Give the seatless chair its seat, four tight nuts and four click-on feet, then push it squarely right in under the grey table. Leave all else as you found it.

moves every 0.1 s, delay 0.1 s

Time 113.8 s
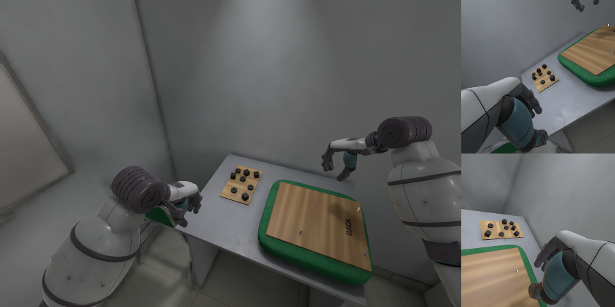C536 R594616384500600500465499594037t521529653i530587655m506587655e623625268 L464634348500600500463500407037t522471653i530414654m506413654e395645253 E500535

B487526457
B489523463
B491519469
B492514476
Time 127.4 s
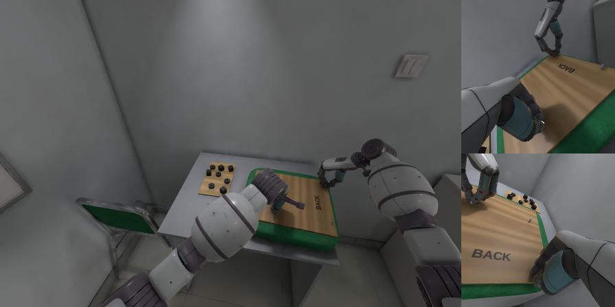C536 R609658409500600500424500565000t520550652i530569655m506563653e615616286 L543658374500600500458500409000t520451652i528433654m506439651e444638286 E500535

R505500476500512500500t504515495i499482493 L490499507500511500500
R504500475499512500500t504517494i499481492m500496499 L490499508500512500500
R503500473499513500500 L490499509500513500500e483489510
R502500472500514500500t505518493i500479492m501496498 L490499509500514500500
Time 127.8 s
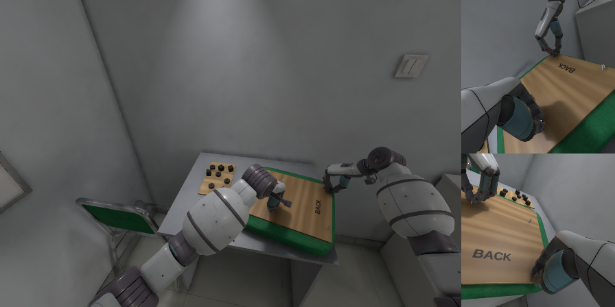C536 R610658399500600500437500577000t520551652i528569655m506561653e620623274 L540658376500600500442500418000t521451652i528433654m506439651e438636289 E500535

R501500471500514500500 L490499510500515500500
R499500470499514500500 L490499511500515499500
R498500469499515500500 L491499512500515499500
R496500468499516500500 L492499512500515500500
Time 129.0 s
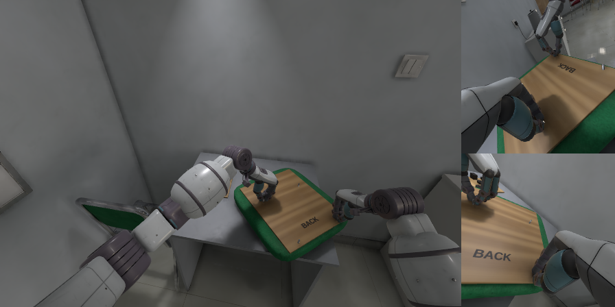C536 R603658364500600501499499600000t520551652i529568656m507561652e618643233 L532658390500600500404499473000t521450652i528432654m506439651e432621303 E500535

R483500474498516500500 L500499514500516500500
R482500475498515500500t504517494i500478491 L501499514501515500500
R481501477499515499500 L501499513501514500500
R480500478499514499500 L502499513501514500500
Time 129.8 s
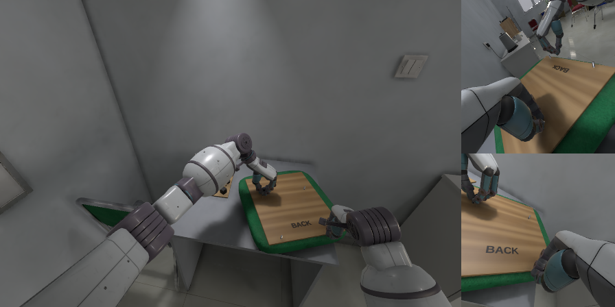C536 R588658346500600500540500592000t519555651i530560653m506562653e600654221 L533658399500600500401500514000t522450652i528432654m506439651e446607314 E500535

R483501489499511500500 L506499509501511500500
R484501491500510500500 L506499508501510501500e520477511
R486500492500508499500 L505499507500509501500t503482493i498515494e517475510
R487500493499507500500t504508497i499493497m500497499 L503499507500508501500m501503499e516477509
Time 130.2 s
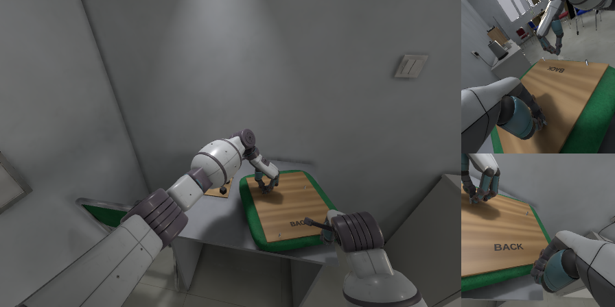C536 R581658341499600500553500585000t518555651i531561653m506562653e591658220 L536658402500600500404500529000t521444650i531438653m506437652e455599318 E500535

R490500496499505500500t503501499i499498499m499500500 L502500504500505500500e512486505
Rt502494501i500503501m499502501
hold
R500500499500500500500t502495501m500502501
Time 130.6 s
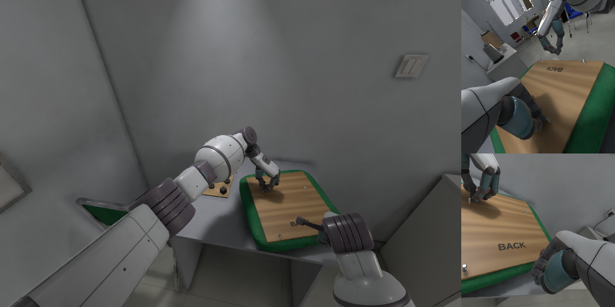C536 R578658340500600500558500581000t518553651i531562654m505563654e587659220 L536658403500600500406500534000t519445651i530436654m506437652e460593321 E500535

Lt505485494m500504498
R501498501500499500500t501499500 L500496501t506474487i499521490m500508496
R503495503500497500500t502514495i500491496m501495498 L500490501t505480491i499516493m500506498e495492504
R505489505500493500500t504528487i498481491m501490495 L496482501501499500500t504488494i500511495m500503499e484492505
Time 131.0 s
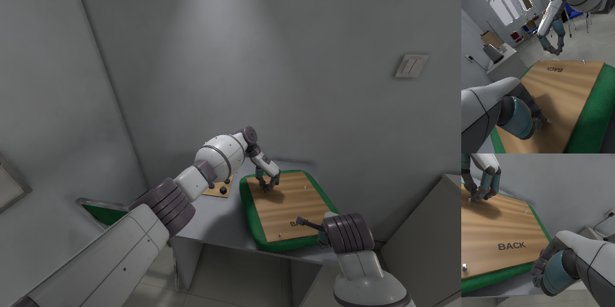C536 R578657340500600500557500582000t519550651i531564654m505564654e587659220 L536657404500600500406500534000t518444650i529436654m506437652e460593321 E500535

R508484507500489500500t505534483i498478489m501488494 L489477500501497499500t503494497i501506497m500501500e473498503
R510483510500487500500t505525488i500482491m501492496 L477479498501493498500t502500498i501501499m499496501e457510498
R511486511500486500500t506518492i506487494m501495497 L463484496502489498500t501517502i501484503m499486502e440519492
R510491512500485500500t505510495i506492497m501498499 L451491494502485498500t500536503i501473503m499472503e429525485
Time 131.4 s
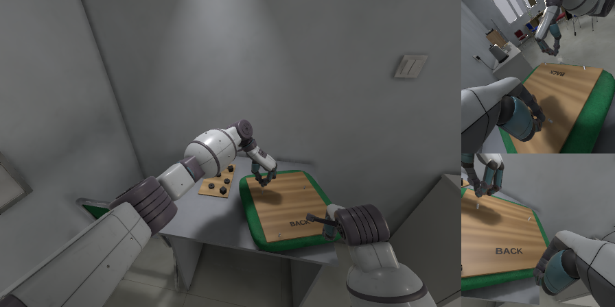C536 R581652344500600500544500590000t516554650i525563654m504562653e594657224 L530649403500600502404500528000t519446650i531436654m505435653e448593322 E500535

R511494511500484500500t503503498i505497499m501500500 L445494493503484497500t501537502i500468501m500472501e427525479
R511495511500484500500t500494501i499504502m500502501 L443497491503483496500t501524500i499477499m501480500e430522474
R512496511501485501500t500493502i499505502m500503501 L443497491503483496500t501509500m501488500e434518471
R512497511501485501500m500502501 L443496491503483497500
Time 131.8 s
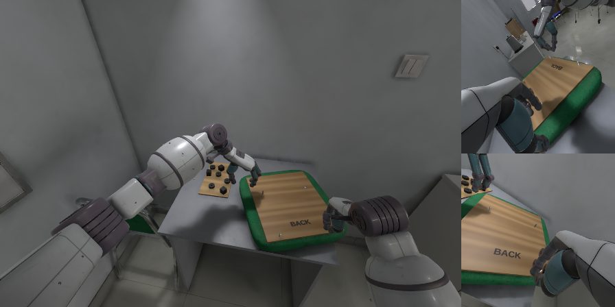C536 R586649347501600499525501597000t519553649i533563654m505563654e604652226 L511646400503600507400502508057t520482652i532404656m505406655e419602314 E500535

R512499511500485501500t501505498i499496498m500498499 L443498491503483497500i499500500m500498500
R512499512500485500500t503522492i498485493m501492496 L443498492503483497500
R512501511500485500500t506534484i498477488m502488493 L443499492503483497500
R511502511500485500500t501489503i499504502m500503501 L444500492503484497500t501499500i499501499
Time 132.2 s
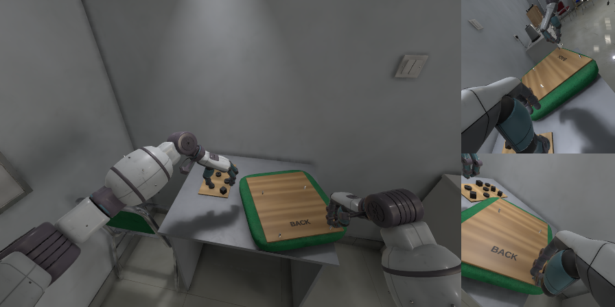C536 R591649353501600499500501600000t519555649i533562653m505562653e612647229 L484645397504599514402507480064t521485653i530400655m505400655e395608300 E500535

R511502511501485501500t501490504i501505503m500503502 L444500493503484496500
R512503511501485500500i504504502 L443501493503484496500m501500500e456500462
R512505511500485500500t501496502i501501501 L443502493504485496500e458497461
R510506510500487500500t501500501i500499500 L443502493504485496500
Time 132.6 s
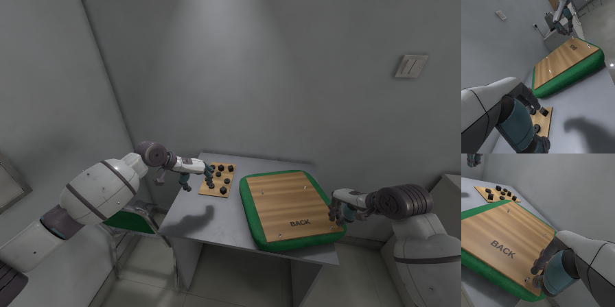C536 R596650358501600500478500598000t519546652i532567656m505565655e620642231 L461644393506598520410514458063t521484653i529401654m506400655e376609283 E500535

R508509508500489501500t501501500i499499499 L443502493504485496500
R505513505500493500500t501502500i499498499e501500501 L443503493503485496500
R503516503500496500500t501503500 L444502493504485496500
R500516501 L443503493504484496500
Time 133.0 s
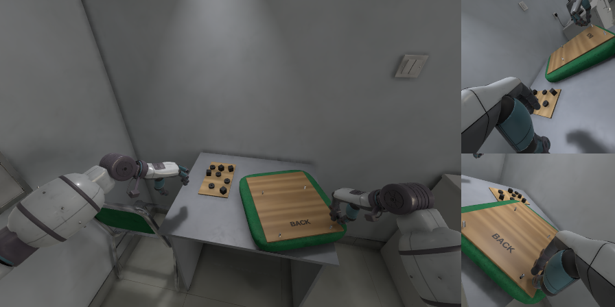C536 R598654361500600500465501594000t520547652i531565655m505565655e623639233 L437645391507596526422521441063t521484653i529401654m506400655e361607266 E500535

R500511500t501502500m501499499 L443504493504485495500
R500506500t501502500i500498499 L443505493504485494500
Rt502514495i499488495m501494497 L443507493504485494500
R500501500t504528488i498479490m501490495 L443507493504486493500
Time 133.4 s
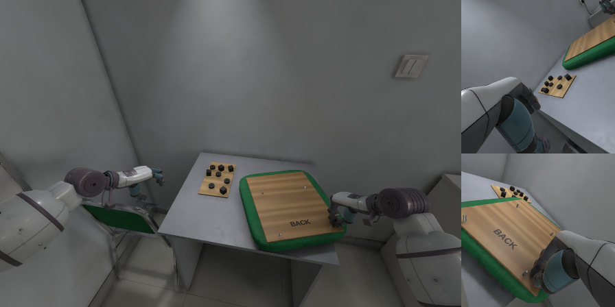C536 R599658361500600499464501593000t521549653i531565655m506565654e622640232 L417646388507594533436530429063t521484653i529401654m506400655e350604250 E500535

Rt505530486i498478490m501490495 L444508493504486493500
R500500500t503521490i499484492m500494497 L443508493504486493500
Rt502513494i499489495m500497499 L443508493504485493500e486486472
Rt501506497i498495498m499500500 L443508493504485493500e488487474
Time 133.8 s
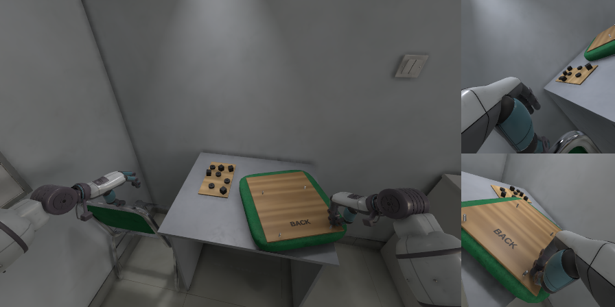C536 R599658361500600500464500593000t521554651i534561654m506561653e622640232 L390649385510591541458541419063t521484653i529401654m506400655e343599236 E500535

Rt500498500i497501500m500502501 L445508493504486494500e492491476
Rt500495501i499502501m500503501 L451511495503487495500
L460516497503489495500
Ri500501500 L473520500502493497500
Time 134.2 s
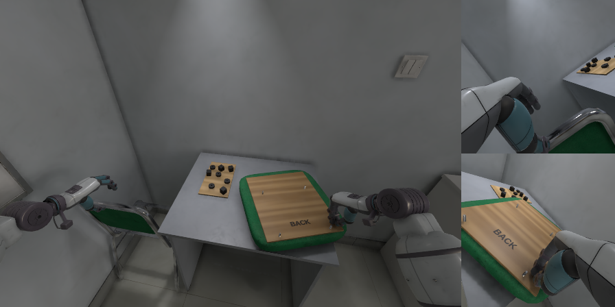C536 R599658361500600500464500593000t519551651i531564654m505563654e622641232 L371652383510588547476548415063t521484653i529401654m506400655e339595226 E500535

Rt502507498i500495498m500498499 L486518502501496499500
Rt504522491i499485493m501492496 L495511503
Rt506534483i498477488m501488494
Rt504525488i497482491m501492496
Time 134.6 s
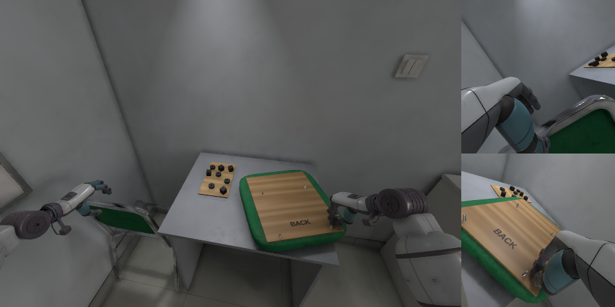C536 R599658361500600499464501593000t520553650i532562654m506561653e622641232 L363659383509587549484550415063t521484653i529401654m506400655e340597225 E500535

Rt503517493i499488495m501496498
Rt503509496i502492497m501498499
R498500499t502502498i501497499m500501500
R495500498t500495501i498503501m499503501
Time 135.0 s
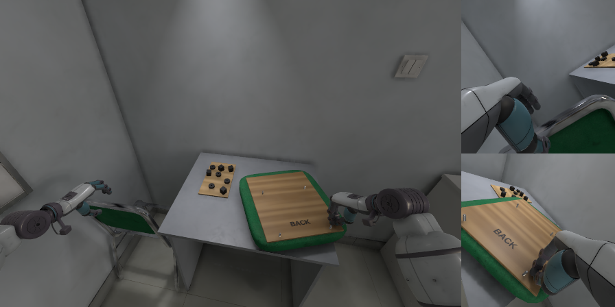C536 R599658361500600500464501593000t520554650i533561654m506562653e622641232 L363659383509587549484550415063t521484653i529401654m506400655e340598225 E500535

R490501494t500494501i499504501
R485501490i500503501
R480500485
R478500481t502514495i499489496m501494498 L500500500
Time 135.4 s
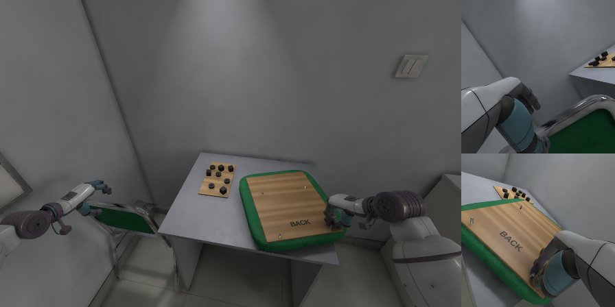C536 R594659358501600500464500593000t519548651i532566655m505564654e621642230 L363659383509587549484550415063t521484653i529401654m506400655e340598225 E500535

R475500478t506529488i498478490m502489495
R475500477t507535484i497476488m502487493e490509483
R475499479
R479496482
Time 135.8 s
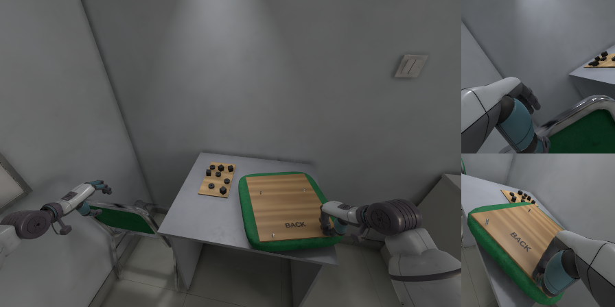C536 R585659349501600500465500593000t516554649i527560653m505563654e618644223 L363659383509587549484550415063t521484653i529401654m506400655e340598225 E500535

R485488489i501478489m502488494
R492477497
R497473501t509529486i500478488m502493495
R500478502t509526489i499480490m502494496
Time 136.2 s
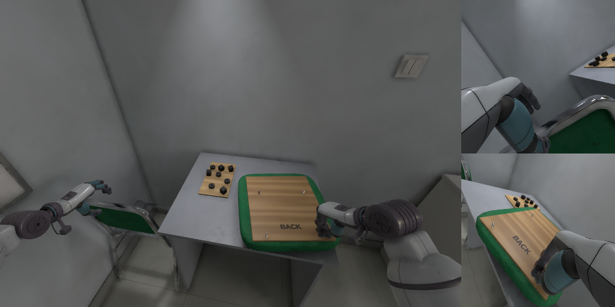C536 R580652346501600500464500593000t517556649i529561654m504559652e618645222 L364659383509587549484550415063t521484653i529401654m506400655e341598226 E500535

R501486501t509529486i499478488m502492495
hold
R500499500
hold
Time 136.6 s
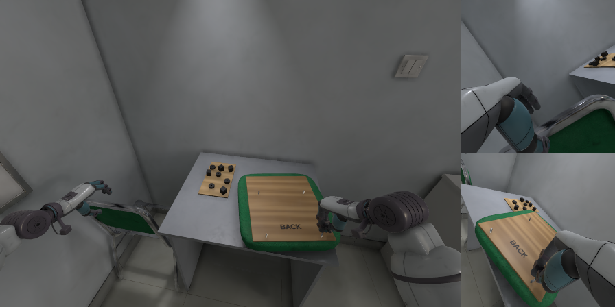C536 R580647346500600500464501593000t518558649i531562654m505561653e619644226 L363659383509587549484550415063t521484653i529401654m506400655e340598225 E500535

hold
R500499506t506521490i499481491m501493496
R500499516t505514493i499486493m501496497
R501498531500499500500t504508496i501490496m501498499
R501498544500498500500t504500499i503494498m501500500e493497542
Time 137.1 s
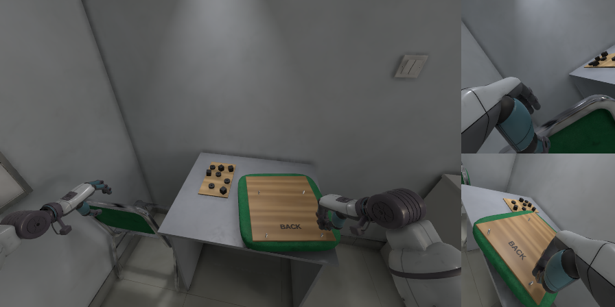C536 R580647349500600500464500593000t517558649i528564654m504562654e619643229 L363659383509587549484550415063t521484653i529401654m506400655e340598226 E500535

R501497553t501493501i500501500m500503501
R500498556500499500500t501491502i500502501m499503501
R501497557501498500500t500492502i500502501
R501499557501498500500
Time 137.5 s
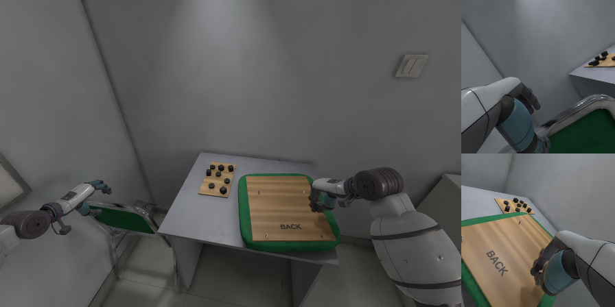C536 R580646366500600499463501593000t519555649i532563654m505563654e616640248 L363659383509587549484550415063t521484653i529401654m506400655e341598225 E500535

R501502556501498500500t501506498i499495498m500498499
R501503557t504522492i498485493m501493496e482487544
R500504557502498500500t506534484i498477488m502488494
R500504557t505528487i498481490m502491495
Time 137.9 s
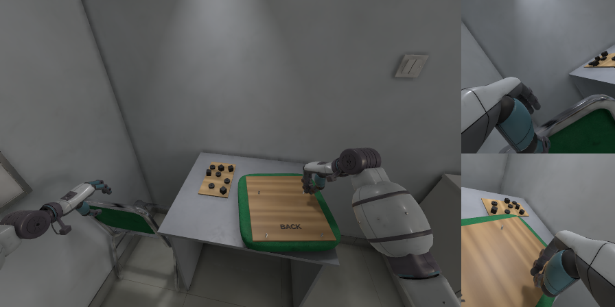C536 R580646392500600498460502591000t519553649i532562654m504563653e610634268 L363658383509587549484550415063t521484653i529401654m506400655e340598225 E500535

R501504556501498500500t504519491i499485493m502494497
R501503556t505511495i505489496m502497499
R501503557501499499500t504504498i503494498m501499500
R501504557502498499500t501495501i497504502m500501501
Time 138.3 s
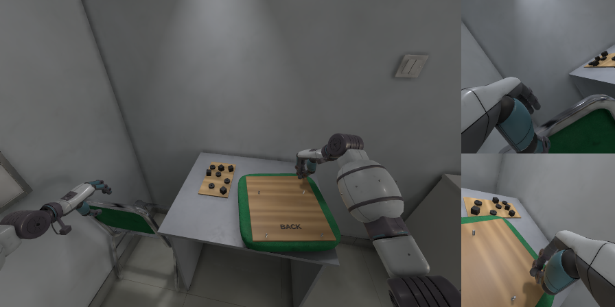C536 R580648413500600498457501590000t519557648i533560653m504562653e602625287 L363659383509587549484550415063t521484653i529401654m506400655e341598225 E500535

R500506555t500490503i498507503m500502501
R500509553502499500500i500505502m500502501
R501516544t500493502
R501525534t501505498i499495498m500498499
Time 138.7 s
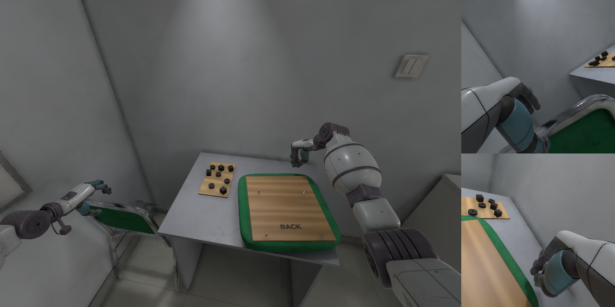C536 R580650439500600498455501589000t519550650i532565655m504565655e592609306 L363659383509587549484550415063t521484653i529401654m506400655e341598225 E500535

R500536521501500499500t504522492i498485493m501492496
R500538512t506534484i497477488m502488493
R501533501t505527487i498482490
R503525492t504518492i499487494m501494497
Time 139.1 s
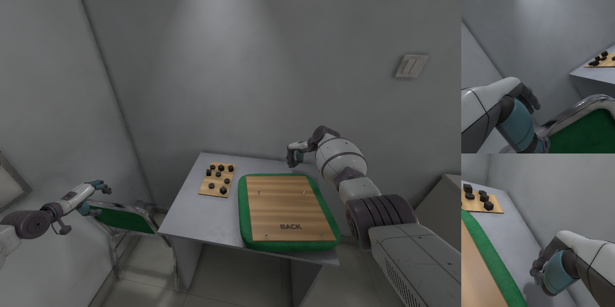C536 R580662449500600498454501589000t519556648i532561653m504562653e583596317 L364659383509587549484550415063t521484653i529401654m506400655e341598225 E500535

R507516485501500499500t505510495i505489496m501496498
R512507481t504503498i504494498m501498499
R516502479t501495501i498503501m500501500
R519501478t500490503i499507503m500503502
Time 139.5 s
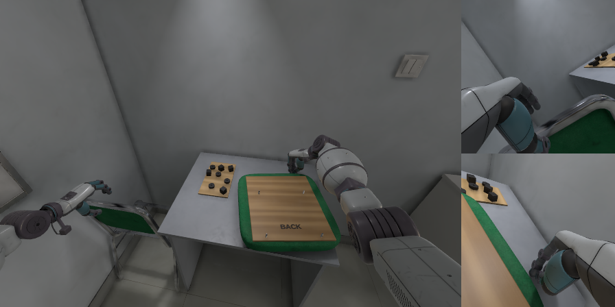C536 R583669444501600500454501589000t519557647i534559653m504563654e586605311 L364659383509587549484550415063t521484653i529401654m506400655e340598225 E500535

R518501479t500490503m500502501
R518502479
R515496486
R510487495t502508497i499489495m501494497
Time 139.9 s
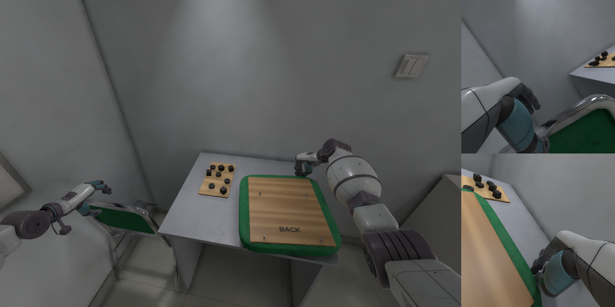C536 R590669436501600500454501589000t518554648i533566656m504566655e594613303 L364659383509587549484550415063t521484653i529401654m506400655e341598225 E500535

R504473501t505523490i496479490m501489495
R500458504t506531485i497478488m502488493
R499456503t504522490i498486493m501492496
R499466501t504513494i501490495m502495497
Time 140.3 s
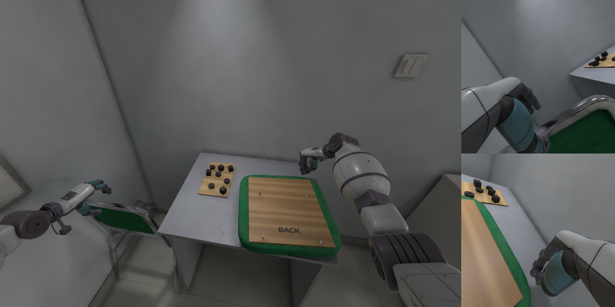C536 R593661435501600500454500589000t518556648i532560653m504562653e597611302 L363658383509587549484550415063t521484653i529401654m506400655e340598225 E500535

R500480500t503505498i500496499m501497499
Rt500494502i498506503m501499500
Rt499488504i498509504m501501501
Rt499486504i500508504m501502501
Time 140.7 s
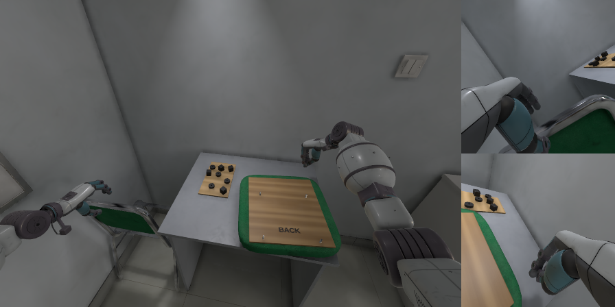C536 R593648436501600500454501589000t519561646i534558653m504563654e599609303 L363659383509587549484550415063t521484653i529401654m506400655e340598225 E500535

R500499500t499487504i501507503m500502501
Rt498487503 Le503506498
Rt499493502 Le508516496
Rt502513495i499490496m501495497 Le513525494
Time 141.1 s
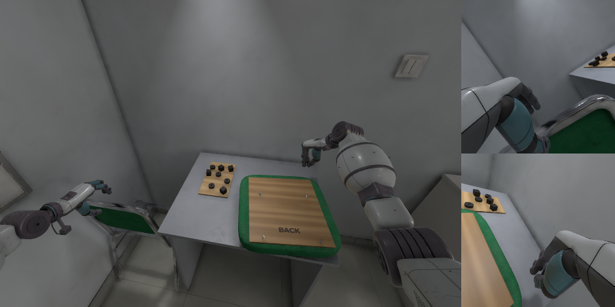C536 R593648435500600500454501589000t518549650i534566656m504565655e599609303 L363658383509587549484550415063t521484653i529401654m506400655e341599225 E500535

Rt505529488i497481490m502490494 Le516529493
Rt506533485i497478488m502488493 Le519531494
Rt504523489i495488493m501490495 Le521532495
Rt503513494i498495498m501492496 Le523533496
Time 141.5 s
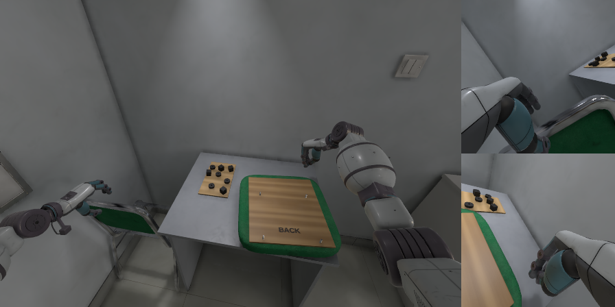C536 R593648435500600500454501589000t519560646i533554651m505563654e599609303 L364659383509587549484550415063t521484653i529401654m506400655e347610223 E500535

Rt504507497i504496499m502494498 Le525533498
Rt505501500i506501502m502496499 Le527532500
Rt501493502i502507504m501499500 Le528531501
Rt499488503i501510504m500501501 L501501500e530531503
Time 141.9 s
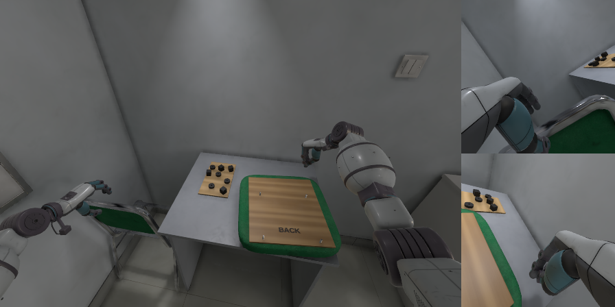C536 R593648436500600500454501589000t518559647i533555652m504564655e599609303 L363659383509587549484550415063t521484653i529401654m506400655e357623222 E500535

Ri501509503 Le531530505
L500500500500500500500e531528507
Rt501505499i499496499m501497499 L500500500e523519506
Rt504521492i498485493m501492495
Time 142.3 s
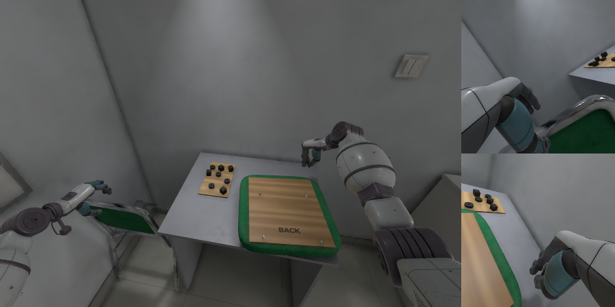C536 R593648435500600500454501589000t517548649i534565656m504565655e599609303 L363659383509587549484550415063t521484653i529401654m506400655e370635224 E500535

Rt506534485i497477488m502488493
Rt505526488i496484491m502490494
Rt504516493i500491495m502493496
Rt506509496i506494498m502494497 Lm500501499
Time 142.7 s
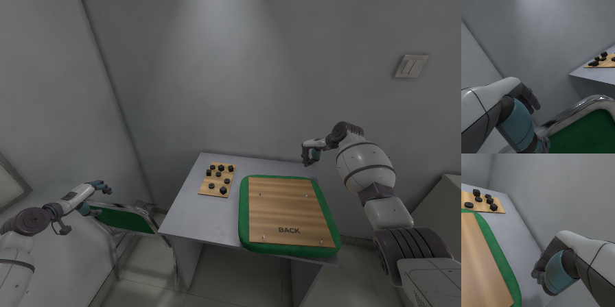C536 R593648436500600500454501589000t514558647i526558652m504565654e599609303 L364659383509587549484550415063t521484653i529401654m506400655e372637225 E500535

Rt504502499i505499501m501496499 L500502501t500496500i500504500m500504499
Rt501494502i499507504m500499500 L499505502t500495501m500505500
Rt500489503i499509503m500501501 L499511505t500495500i500505500
Ri500507502 L498517508t500500501i501500500m500499500
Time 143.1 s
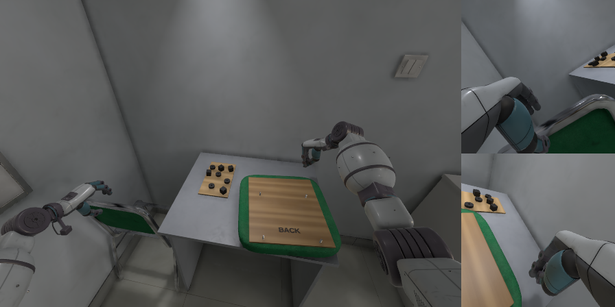C536 R593648436500600500454501589000t518558647i534558653m504565655e598609303 L363659383509587549484550415059t521482653i529403654m506403654e372637225 E500535

Rt500491502 L498521510t500491499i500506500m500503499
Rm500499500 L498521510t500499500i500501500m500502500
Rt502514495i500494497m501494497 L498517508t500496499i500502500
Rt505529488i496483491m502489494 L499512505t500502500i500499500
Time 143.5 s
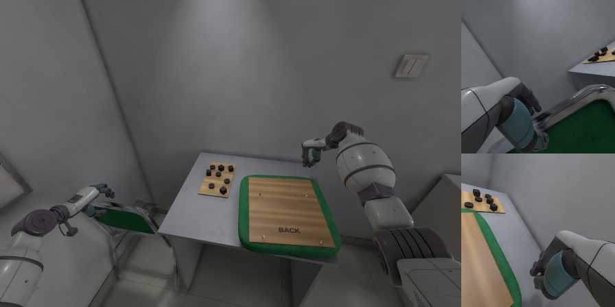C536 R593648435501600500454501589000t517548650i533562655m504566656e599609303 L363667387510587549484550415047t522475653i530408654m506407654e374638229 E500535

Rt506533485i498482490m502488493 L499506503
Rt505524489i498488492m501492495 L500503501
Rt506516494i504493496m501494497
Rt506508497i507497499m501496498
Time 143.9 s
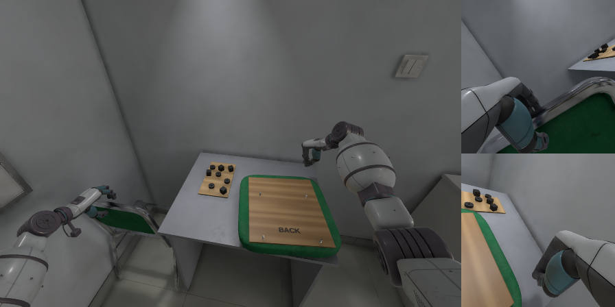C536 R593648436501600500454501589000t514556647i526558653m504564654e599609303 L362671389509587549484550415049t521477653i530407654m506407654e375639231 E500535

Rt504500499i506501501m501498499 Lt500497500i500503500m500504500
Rt501492501i501507503m500500501 Lt500496500i500504500m500505500
Rt500490502i500508503m500501500 Lt500496500i500504500m500505500
Rm500501500 Lt500496500i500504500m500505500
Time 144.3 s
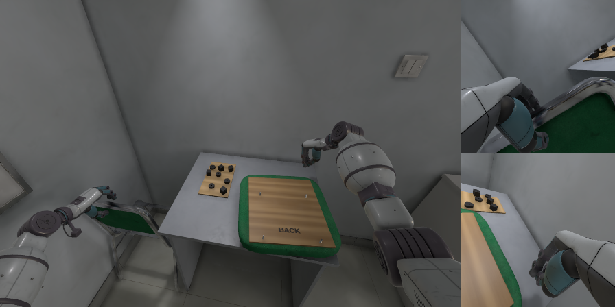C536 R593648436500600500454501589000t517554647i534560654m504565655e599609303 L362671388509587549484550415044t522475653i530410654m506410654e375639231 E500535

Rt502504500i499497499m501498499 Li500504500m500505500
Rt504522493i498485493m501492496 Lt500497500i500504500m500505500
Rt506534485i497477488m502487493 Lt500497500i500504500m500505500
Rt505526488i496483491m501490494 Lt500497500i500504500m500505500
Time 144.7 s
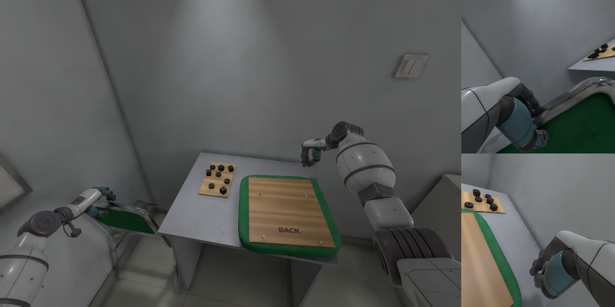C536 R593648436500600500454501589000t519554648i534560654m505563654e599609303 L362671388509587549484550415035t522471653i530415654m506416654e375639231 E500535

Rt504516493i499490495m501493496 Lt500496500i500504500m500505500
Rt506509496i506493497m502494497 Lt500496500i500504500m500505500
Rt504502499i505498500m502497499 Lt499496500i500504500m499505500
Rt501494501i499505503m501500500 Lt499496500i500504500m499505500
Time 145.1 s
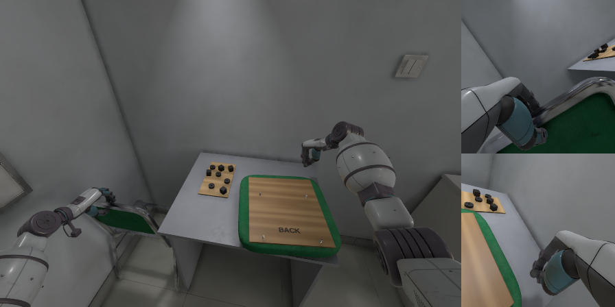C536 R593648436500600500454501589000t518559647i534556652m503564654e599609303 L362671388509587549484550415025t522467653i530420654m506422655e375639231 E500535

Rt500489503i499508504m501501501 Lt500496500i500504500m500505500
Rt500490503m500501501 Lt500496500i500504500m500501500
Rm500501501 Lt500496500i500504500
Rt501505499i499495498m500498499 Lt500501500i500504500
